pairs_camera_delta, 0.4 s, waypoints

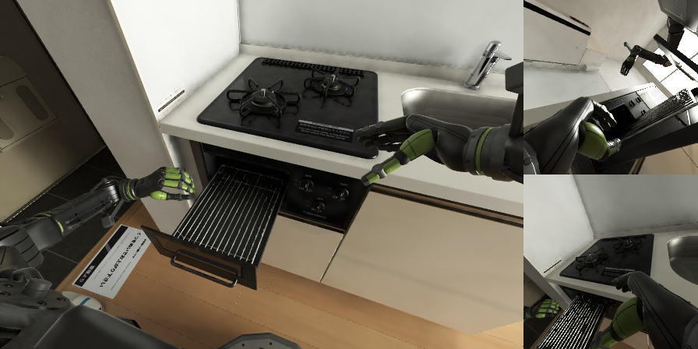R 178 -35 390, -75 32 58, 23 -69 68, 96, tips 15 -12 123, 21 106 124, 4 106 125, -13 107 122, -28 104 102. L -217 54 664, 86 28 42, -50 63 60, 22, tips 15 -28 125, 21 -65 126, 4 -66 126, -13 -66 122, -27 -68 109. Camera 575, 0 -69 -72

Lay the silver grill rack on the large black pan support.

R: position x=+0 y=+0 z=+0 rotation rx=+0.1 ry=-0.1 rz=+0.0 | L: position x=+30 y=+5 z=+16 rotation rx=+0.1 ry=-0.2 rz=-0.1 thumb thumb_x=+0 thumb_y=+0 thumb_z=+0 index index_x=+0 index_y=+0 index_z=+0 ring ring_x=+0 ring_y=-1 ring_z=+0 little little_x=+0 little_y=+0 little_z=+0
